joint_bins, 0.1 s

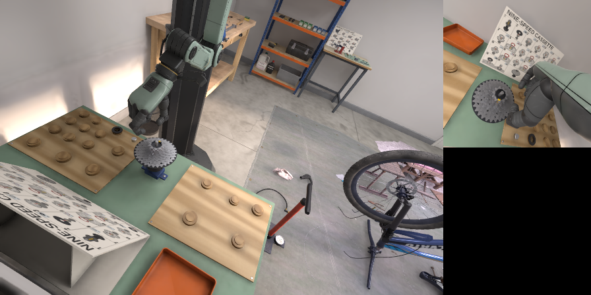R joints 43 -3 119 -11 -80 16, 408 -326 184, 1 0 -100, 50 -87 0, 28, tips 22 24 130, 22 90 132, 8 53 89, -13 48 79. Torso joints 820. Base. Camera 900 -448 637, -56 48 -68, 43 87 26

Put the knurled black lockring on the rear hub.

144 124 125 148 137 99 64 128 129 129 128 128 128 128 128 128 128 128 128 128 128 128 128
